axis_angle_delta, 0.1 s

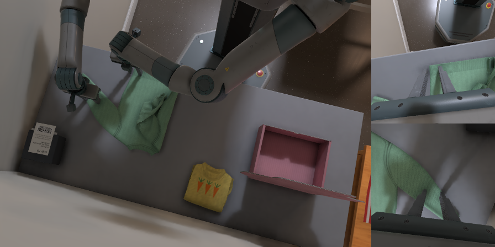R 601 -352 15, 0 0 -100, 27 -96 0, 40. L 411 -263 15, 0 0 -100, -27 96 0, 32. Base. Camera 692 144 1245, -16 -9 -98, -51 86 0

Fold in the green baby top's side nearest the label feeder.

right position: -0.1 0.2 -0.3; rotation: 0.57 0.82 0.06 0.1; gripper: 3.5
left position: 0.0 0.1 -0.2; rotation: -0.87 -0.49 0.01 0.4; gripper: 2.9
base: 0.0 0.0 0.0
